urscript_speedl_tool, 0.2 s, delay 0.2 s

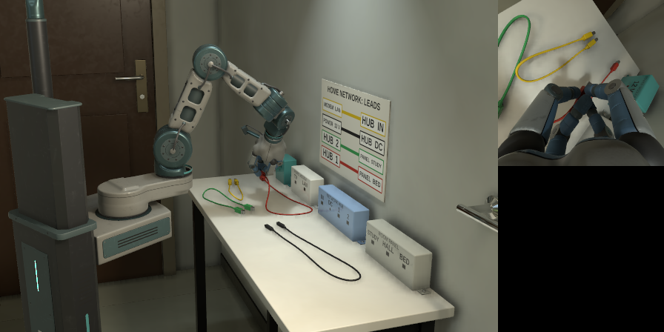R 45 582 1962, -18 85 50, 94 0 34, 10, tips 0 -14 159, 22 0 157, 0 15 160, 12 0 137. Base. Camera 666, 0 28 96, 100 0 0

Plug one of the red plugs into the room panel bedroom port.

speedl(in_tool([-0.167, 0.000, -0.105, -0.11, 0.02, 0.12]), a=5)
rq_move(255)
set_thumb([0.000, 0.000, 0.000])
set_index([0.000, 0.000, 0.000])
set_middle([0.000, 0.000, 0.000])
set_ring([0.000, 0.000, 0.000])
set_base([0.000, 0.000, 0.00])
